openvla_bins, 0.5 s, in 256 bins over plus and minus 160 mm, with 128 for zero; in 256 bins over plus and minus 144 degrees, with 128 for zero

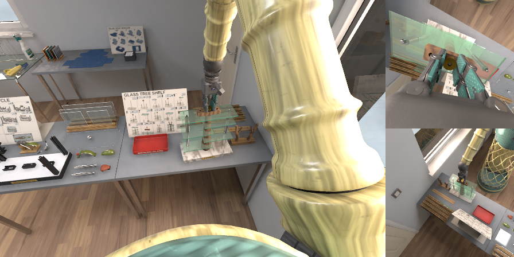R 82 -112 883, -1 71 71, -96 19 -20, 27. Base. Head -23 45. Camera 892, 0 -71 -71

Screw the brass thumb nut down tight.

128 128 128 128 165 165 0 128 128 128 128 128
